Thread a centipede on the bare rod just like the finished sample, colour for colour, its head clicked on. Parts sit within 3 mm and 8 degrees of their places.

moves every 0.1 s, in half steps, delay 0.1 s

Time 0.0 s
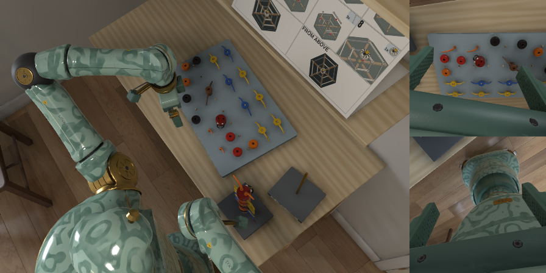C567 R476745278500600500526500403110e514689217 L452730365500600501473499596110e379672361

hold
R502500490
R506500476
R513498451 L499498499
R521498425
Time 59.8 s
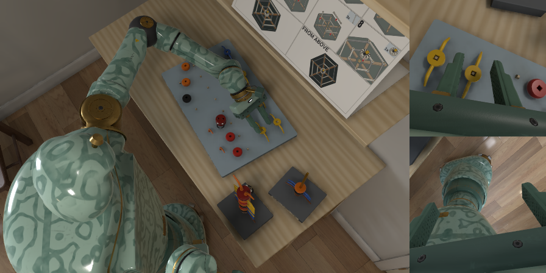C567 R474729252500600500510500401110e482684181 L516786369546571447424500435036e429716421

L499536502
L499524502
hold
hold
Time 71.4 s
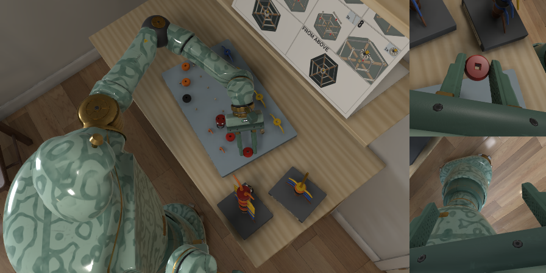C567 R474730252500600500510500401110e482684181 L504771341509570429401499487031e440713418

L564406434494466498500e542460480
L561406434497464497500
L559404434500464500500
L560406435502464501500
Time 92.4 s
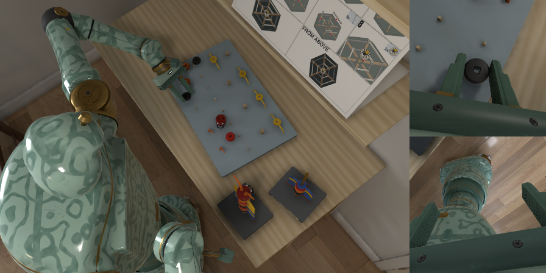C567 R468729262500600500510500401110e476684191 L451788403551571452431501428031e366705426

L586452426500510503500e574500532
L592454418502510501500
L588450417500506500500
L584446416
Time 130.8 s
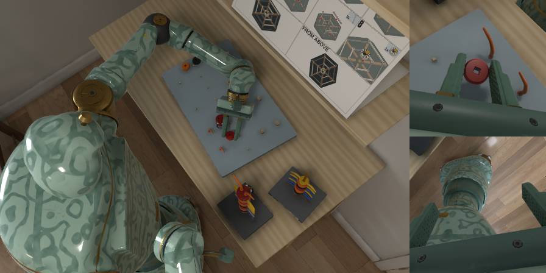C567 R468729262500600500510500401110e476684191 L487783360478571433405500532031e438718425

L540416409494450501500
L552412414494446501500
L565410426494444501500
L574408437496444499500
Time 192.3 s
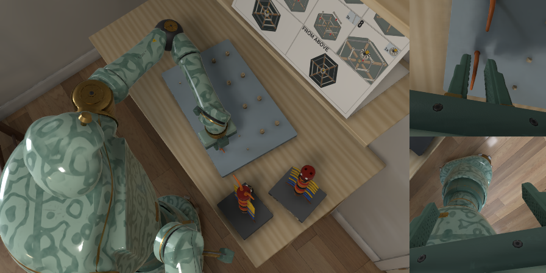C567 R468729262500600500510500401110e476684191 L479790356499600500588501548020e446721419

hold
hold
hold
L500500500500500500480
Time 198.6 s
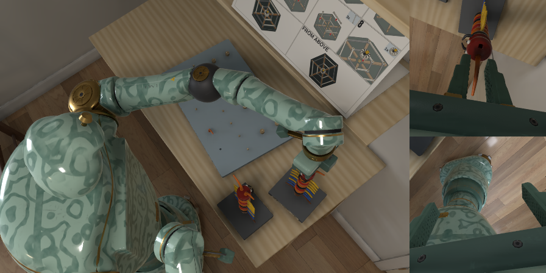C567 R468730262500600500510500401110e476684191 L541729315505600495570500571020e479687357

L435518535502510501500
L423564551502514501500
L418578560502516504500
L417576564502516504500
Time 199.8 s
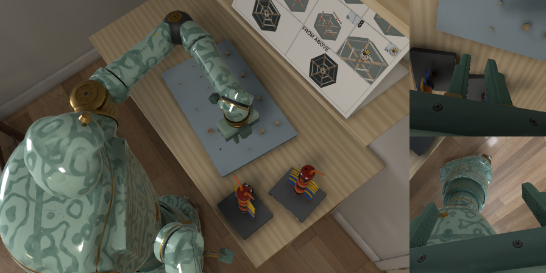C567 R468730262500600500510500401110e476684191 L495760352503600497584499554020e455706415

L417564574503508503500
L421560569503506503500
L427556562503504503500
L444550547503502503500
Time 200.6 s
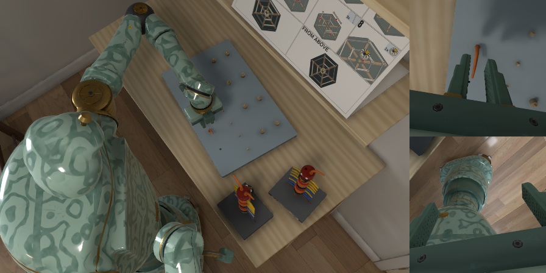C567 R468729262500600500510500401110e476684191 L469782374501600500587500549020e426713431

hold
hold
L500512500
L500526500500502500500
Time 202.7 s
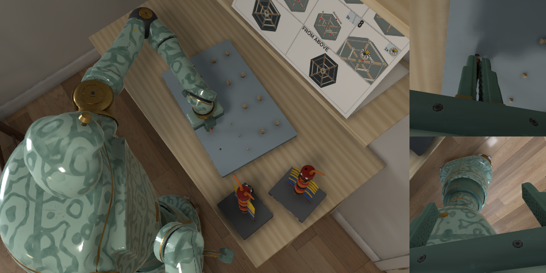C567 R468730262500600500510500401110e476684191 L470790374500600500588500548005e427717430

L542454464500518500500
L567468446497538500500
L584472432496560499500
L587466424493576497500
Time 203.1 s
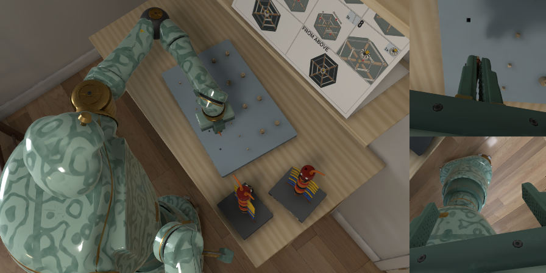C567 R468730262500600500510500401110e476684191 L481781365500600499595501530005e437714426

L584456422491584498500
L580446421493586499500e584462432
L573438420496584499500e579450425
L567432420497584497500
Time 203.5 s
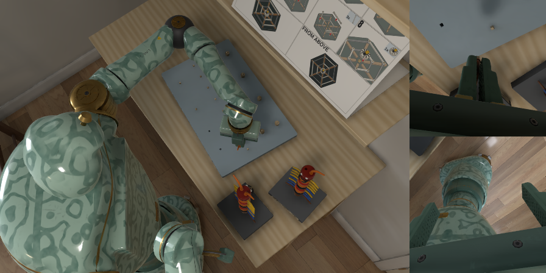C567 R468729262500600500510500401110e476684191 L499771349497600495595501469005e457709413

L560426423497584497500
L556420424497584500500
L554418428498584499500
L552416429498588499500
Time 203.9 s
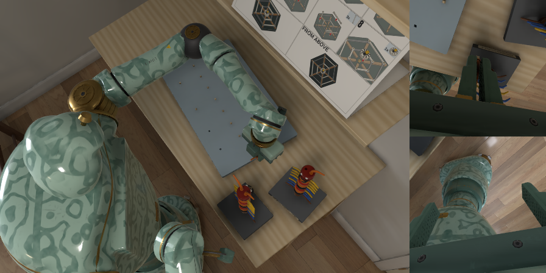C567 R468730262500600500510500401110e476684191 L512755332493600496559501420005e470697395

L552418436500590497500
L551422443500592497500
L549428455498592496500
L546434465498592496500
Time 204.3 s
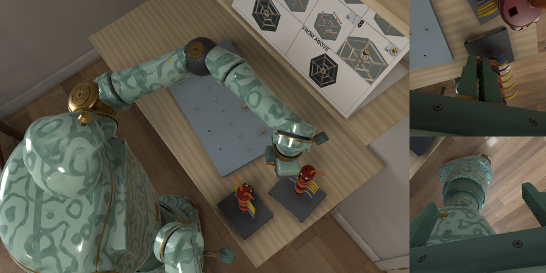C567 R468730262500600500510500401110e476684191 L523738319492600501497500400005e476684373

L545440480497592495500
L543448491498588493500
L549464506498564496500
L551482516500536497500
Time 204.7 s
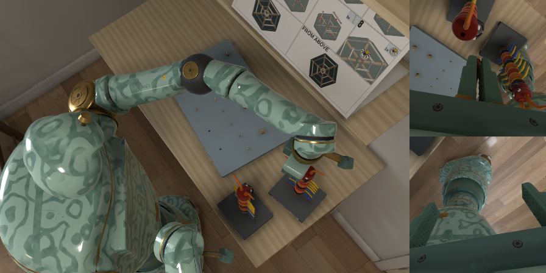C567 R468730262500600500510500401110e476684191 L533726315496600503438500422005e476677357

L537506515500516497500
L520522511
L506518505
hold
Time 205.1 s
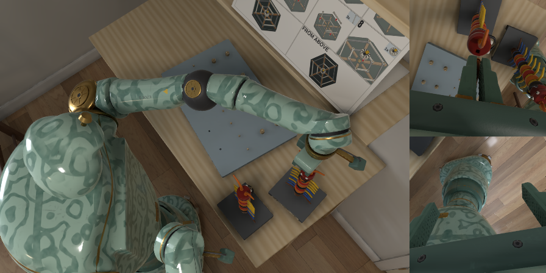C567 R468730262500600500510500401110e476684191 L540727318497600503430500429005e477681348

hold
hold
hold
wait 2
L500502500502500501500
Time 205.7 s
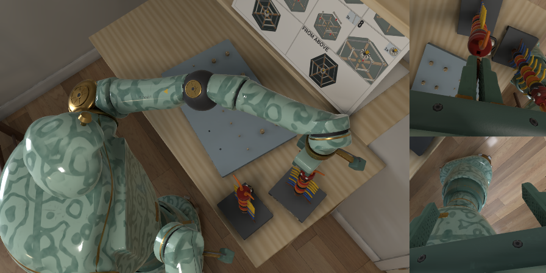C567 R468730262500600500510500401110e476684191 L540728318497600503430500429005e477681348

L498506499503500503500
L498510499
L500510500
L500512500
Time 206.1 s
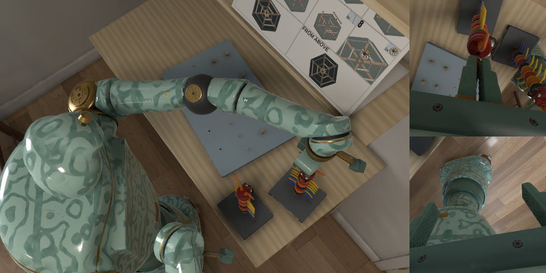C567 R468730262500600500510500401110e476684191 L540729317496600505430500429005e477682346

L498512499
L498512499
L500512500
L500508500
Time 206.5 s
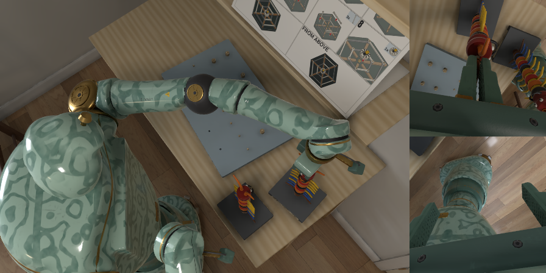C567 R468730262500600500510500401110e476684191 L540732317496600505430500429005e477683347

L500504500
hold
hold
hold
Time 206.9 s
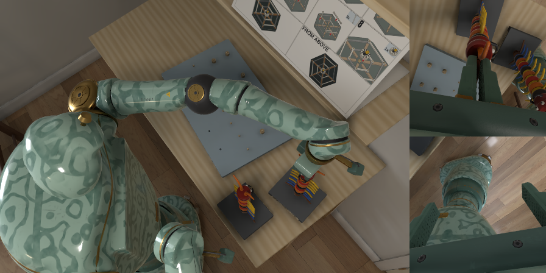C567 R468730262500600500510500401110e476684191 L540733317496600505430500429005e478684347

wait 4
L498500499
hold
L497500497
L498500499
hold
hold
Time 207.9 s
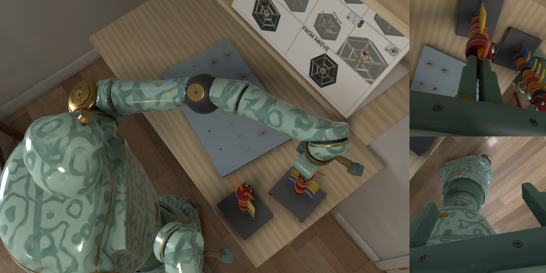C567 R468730262500600500510500401110e476684191 L540733317496600505430500429005e478684348

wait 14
L500500497
hold
hold
hold
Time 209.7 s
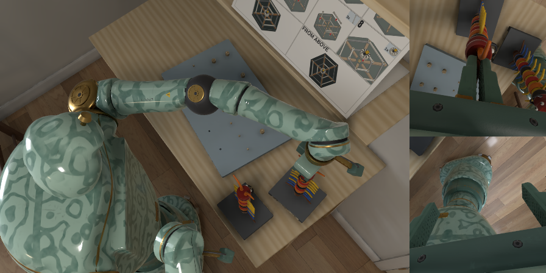C567 R468730262500600500510500401110e476684191 L540733317496600505430501429005e478684347

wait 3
L500500500498500499515
hold
L500498500
hold
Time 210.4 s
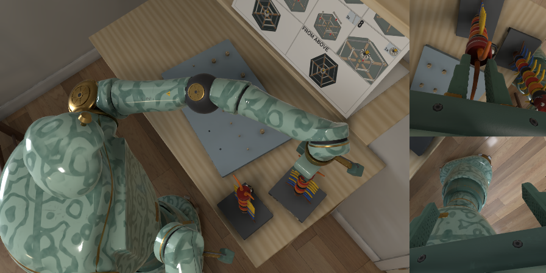C567 R468730262500600500510500401110e476684191 L540733317496600505430501429020e478684348

L498492499
L498480499
L499458502
L500436503502500501500
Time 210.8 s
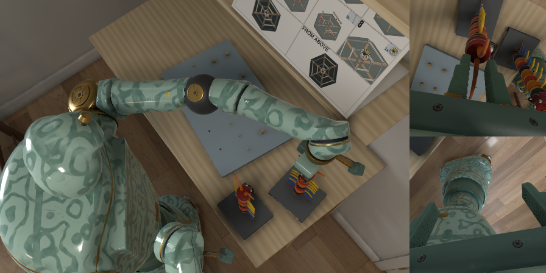C567 R468730262500600500510500401110e476684191 L540731317496600504430500429020e477683347

L492432504
L474446507
L462460518
L450470527498500499540
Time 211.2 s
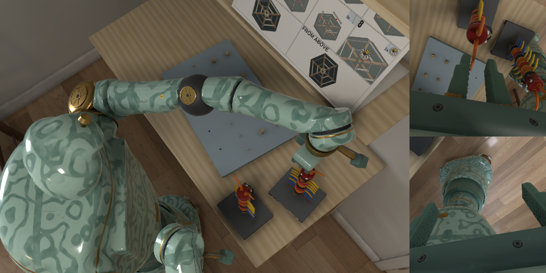C567 R468730262500600500510500401110e476684191 L537718318496600505430501429020e475678344

L431480531500500500540
L417486536500500500540
L412490539500500500540
L417492538499500502538
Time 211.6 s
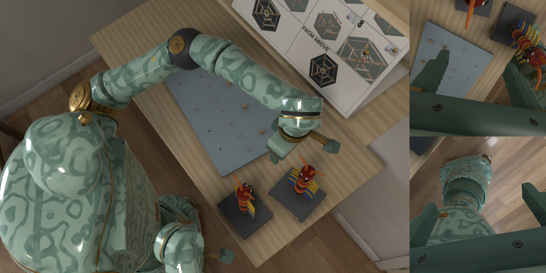C567 R468730262500600500510500401110e476684191 L523714325497600505430502429087e471668367

L439494528
L462496515
hold
hold
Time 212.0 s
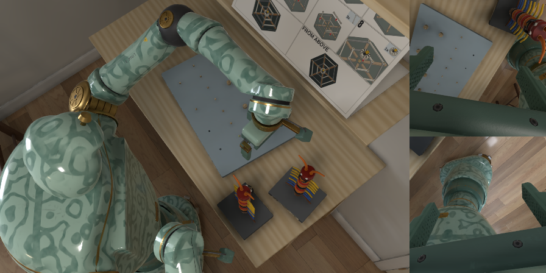C567 R468730262500600500510500401110e476684191 L512713330497600504430501429110e465665381

hold
L497500500
hold
hold
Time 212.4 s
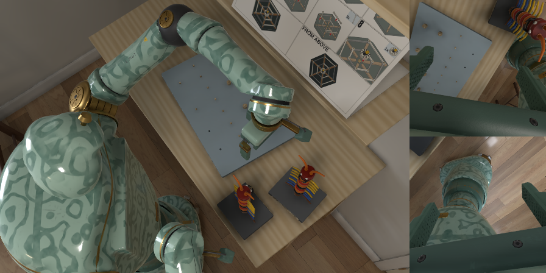C567 R468730262500600500510500401110e476684191 L511713330496600504430501429110e465665381

hold
hold
hold
hold
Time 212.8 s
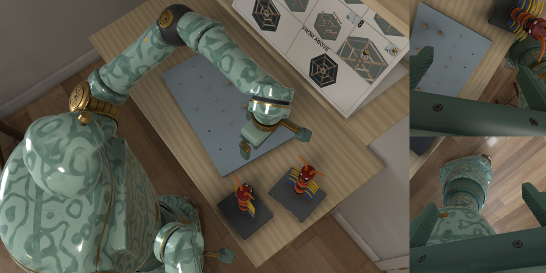C567 R468730262500600500510500401110e476684191 L511713330496600504430500429110e465665382

done
